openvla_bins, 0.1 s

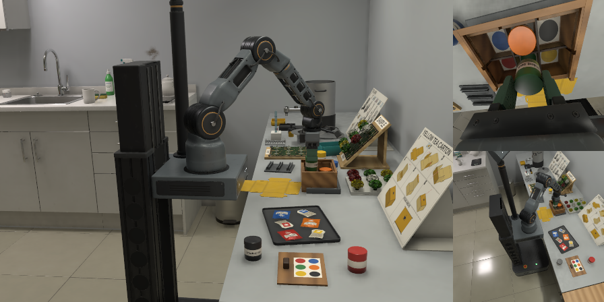R 337 20 1892, 3 97 24, -13 24 -96, 47. Base. Camera 616, -3 -97 -25

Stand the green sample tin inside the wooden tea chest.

128 136 130 128 128 128 99 128 128 128
